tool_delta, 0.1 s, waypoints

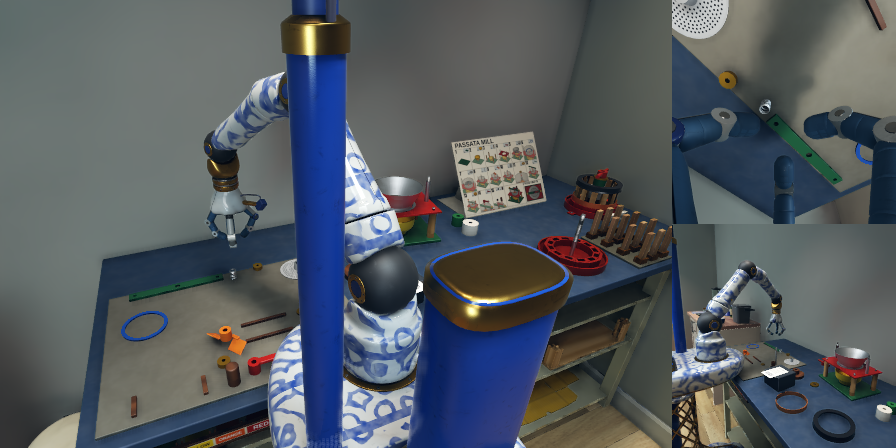R -263 532 914, 0 100 1, -73 0 -68, 40, tips 0 -30 133, 23 13 133, -24 14 133. Base. Camera 686, 0 47 88, 100 0 0

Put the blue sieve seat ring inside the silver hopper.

R497549513500500500494t500502502i497498499m503498499 B500500500
